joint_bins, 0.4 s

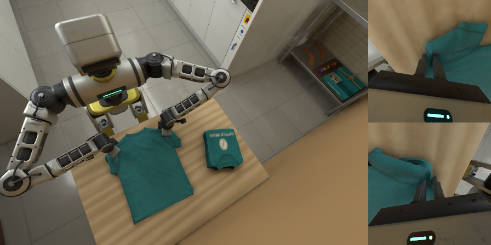R joints 79 40 -103 138 -105 82 -15, 233 -115 816, -10 0 -99, -91 -40 9, 17. L joints 99 51 -124 138 -103 68 149, 259 177 815, -6 0 -100, 87 -49 -5, 17. Torso joints 363. Base. Camera 573 -14 1768, -30 30 -91, 48 87 12

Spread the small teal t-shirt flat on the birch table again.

128 127 128 125 128 128 126 26 127 125 130 125 130 128 128 26 128 128 128 128
